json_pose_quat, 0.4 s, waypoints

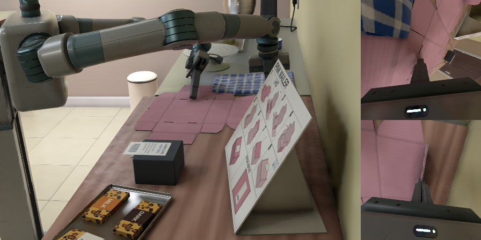R 801 -266 42, 8 -4 -100, 90 -43 9, 2. L 585 -28 21, -34 -75 -57, 24 -66 72, 0. Base. Camera 196 -1678 619, 18 91 -38, 97 -22 -6
{"right": {"position": [0.801, -0.266, 0.042], "rotation": [0.038, 0.846, 0.531, 0.024], "gripper": 0.002}, "left": {"position": [0.585, -0.028, 0.021], "rotation": [0.413, 0.886, 0.036, -0.209], "gripper": 0.000}, "base": [0.000, 0.000, 0.000]}

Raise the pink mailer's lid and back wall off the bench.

{"right": {"position": [0.771, -0.254, 0.116], "rotation": [0.186, 0.824, 0.521, 0.118], "gripper": 0.000}, "left": {"position": [0.582, -0.028, 0.000], "rotation": [0.410, 0.886, 0.036, -0.213]}}
